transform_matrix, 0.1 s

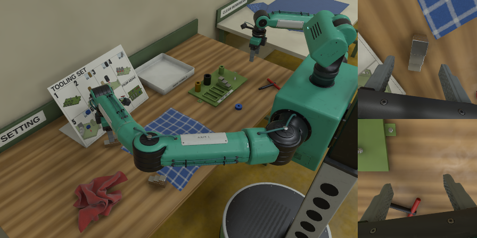R 473 -445 119, 0 -1 -100, 11 -99 1, 77. L 716 399 75, 1 0 -100, -78 62 0, 68. Base. Camera -62 946 1023, 43 -58 -69, -80 -60 -1
right matrix: 0.993 0.115 0.003 0.473 0.115 -0.993 -0.005 -0.445 0.003 0.006 -1.000 0.119; gripper: 0.077
left matrix: -0.622 -0.783 0.008 0.716 -0.783 0.622 0.002 0.399 -0.006 -0.005 -1.000 0.075; gripper: 0.068
base: 0.000 0.000 0.000

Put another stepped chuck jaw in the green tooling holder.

right matrix: 0.993 0.115 0.003 0.473 0.115 -0.993 -0.005 -0.445 0.003 0.005 -1.000 0.119
left matrix: -0.620 -0.785 0.008 0.713 -0.785 0.620 0.002 0.394 -0.006 -0.005 -1.000 0.044
